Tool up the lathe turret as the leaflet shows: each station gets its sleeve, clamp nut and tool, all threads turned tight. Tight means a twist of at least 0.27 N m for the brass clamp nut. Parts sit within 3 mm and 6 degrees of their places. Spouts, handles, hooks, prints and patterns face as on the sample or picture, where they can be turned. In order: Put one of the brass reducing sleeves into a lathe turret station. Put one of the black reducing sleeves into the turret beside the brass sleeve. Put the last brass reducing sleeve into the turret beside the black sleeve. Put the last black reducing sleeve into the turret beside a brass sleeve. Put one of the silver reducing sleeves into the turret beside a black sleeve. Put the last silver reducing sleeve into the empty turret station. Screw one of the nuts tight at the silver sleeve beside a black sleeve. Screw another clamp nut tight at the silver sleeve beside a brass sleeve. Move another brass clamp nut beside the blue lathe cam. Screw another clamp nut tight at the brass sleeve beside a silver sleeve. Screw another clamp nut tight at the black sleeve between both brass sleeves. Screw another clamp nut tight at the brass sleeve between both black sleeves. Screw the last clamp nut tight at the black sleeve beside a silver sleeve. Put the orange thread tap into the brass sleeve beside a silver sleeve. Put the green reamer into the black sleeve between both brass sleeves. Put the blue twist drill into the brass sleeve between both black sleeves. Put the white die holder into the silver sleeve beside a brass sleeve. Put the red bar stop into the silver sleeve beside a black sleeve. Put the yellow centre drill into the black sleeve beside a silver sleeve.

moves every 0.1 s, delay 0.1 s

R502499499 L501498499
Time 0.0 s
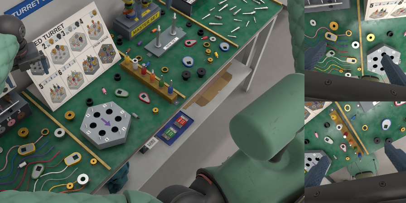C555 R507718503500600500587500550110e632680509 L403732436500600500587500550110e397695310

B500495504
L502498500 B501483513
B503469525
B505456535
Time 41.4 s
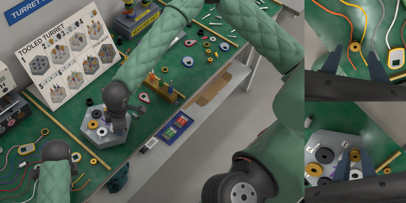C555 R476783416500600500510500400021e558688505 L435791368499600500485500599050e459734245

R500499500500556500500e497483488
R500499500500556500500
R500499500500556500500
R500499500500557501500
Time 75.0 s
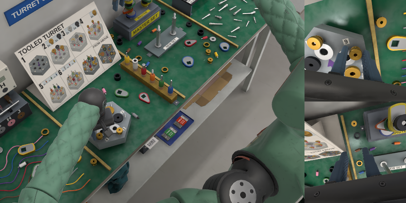C555 R470746544487598511564500577029e604701539 L458782410500600500411500454029e435714287

L501499499500445500500
L501498500500444500500
L501498500500444500500e498500505
L501498500499443500500
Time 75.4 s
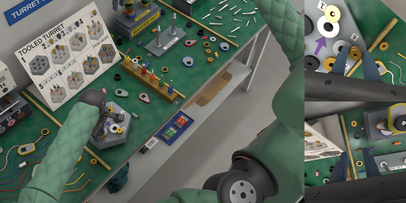C555 R470746544487598511564500577029e604701539 L458783410500600500474500403029e435713287

L501498500499444500500e498497506
L501499500500444500500
L501498500500444501500e499497505
L502498499500444500500
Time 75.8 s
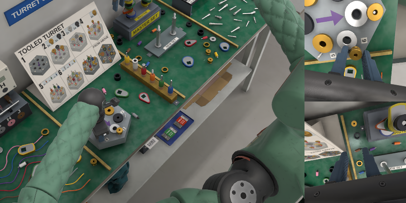C555 R470746544487598511564500577029e604702539 L458783410500600500564500423029e435712287

L502498500500445500500
L501499500500444500500e498498506
L501499500500445500500
L501498500500444500500
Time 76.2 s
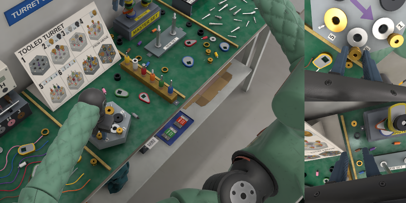C555 R470746544487598511564500577029e604701539 L458783410500600500599500484029e435712287

L501498500500443500500e498499505
L501498500500445500500
L502498500500444500500e499496507
L502499500500445500500
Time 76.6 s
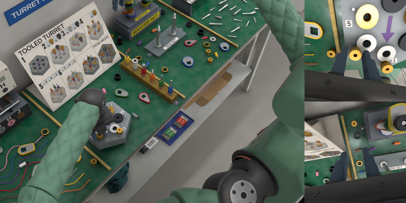C555 R470745544486598511564500577029e604701539 L458782410500600500578500563029e435712287

L501498500500443500500
L501498499500443500500e499497505
L501498500500444500500
L501498500500445500500
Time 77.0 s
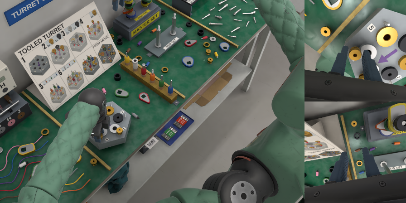C555 R470746544487598511564500577029e604702539 L458783410500600500506500600029e435711287

L501499500500444500500e498499505
L501499500500445500500
L501498500500448500500
L501498500500468500500e499497505
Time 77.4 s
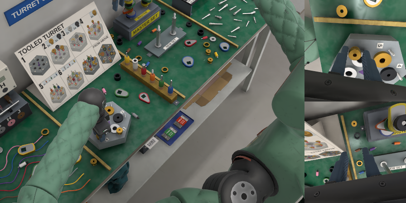C555 R470745544486598511564500577029e604701539 L458782410500600500430500571029e435710287

hold
L502498500500498501500
hold
hold
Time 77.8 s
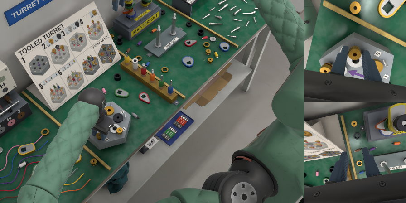C555 R470746544487598511564500577029e604702539 L458782410500600500413500549029e435710287

L501498500500501500471
hold
hold
hold
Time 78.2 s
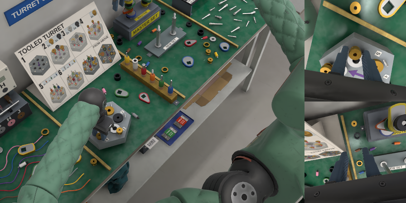C555 R470746544487598511564500577029e604702539 L459782410500600500413500549023e435710287

L501498500500503500500
L501499500500523500500
L501499500500544500500
L501499500500554500500e498500506
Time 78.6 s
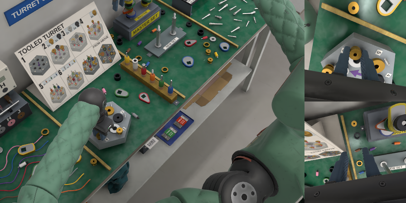C555 R470746544487598511564500577029e604702539 L459782410500600500420500560022e435710287

L501499500500556500500
L500499500500555500500
L500499500500555500500e498501505
L500499500500556500500
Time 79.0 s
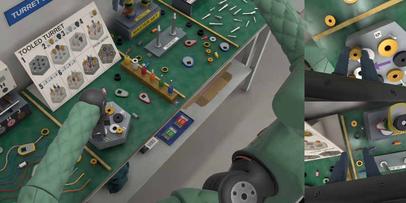C555 R470746544486598511564500577029e604702539 L459782410500600500489500599022e435711287

L500499500500556500500
L500499500500556500500e498501505
L500499500500556500500
L501499501500556500500e498499506
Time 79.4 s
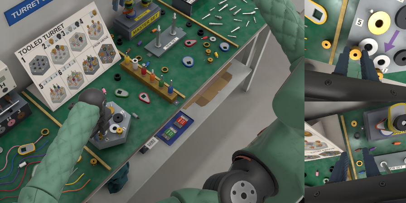C555 R470746544487598511564500577029e604701539 L459782410500600500567500574022e435712287

L501499501500556500500
L501499501501555500500e498502503
L501499501501556500500
L501499501500557500500e498499506
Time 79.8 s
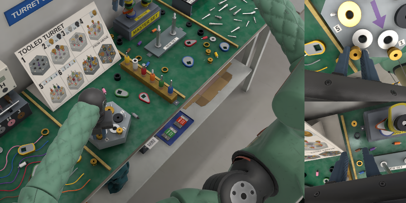C555 R470746544487598511564500577029e604701539 L458782410500600500600500502022e435712287

L501499501500556500500
L501499501500555500500
L501499501500556500500e498500505
L501499500500556500500
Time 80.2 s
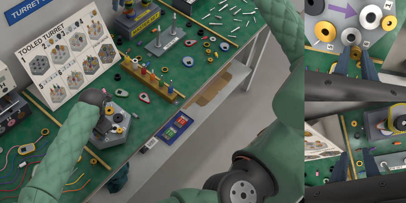C555 R470746544487598511564500577029e604701539 L458782410500600500568500427022e435713287

L501499500500557500500
L501499500500557500500e498502503
L502499500500557500500
L502499500500555500500e498500504
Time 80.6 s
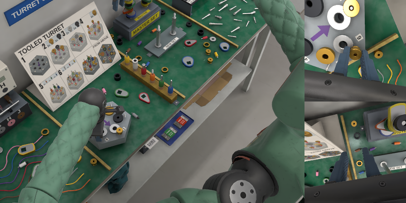C555 R470746544487598511564500577029e604701539 L458783410500600500481500402022e434713287

L502499500500555500500
L501499500500556500500e499499505
L501499500500556500500
L501499500500556500500
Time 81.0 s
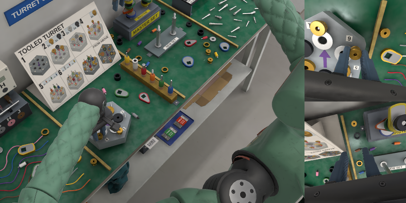C555 R470746544487598511564500577029e604701539 L458783410500600500420500439022e435713287

L501499500500552500500e498500505
L501499500500532500500
L501499500500512500500
hold
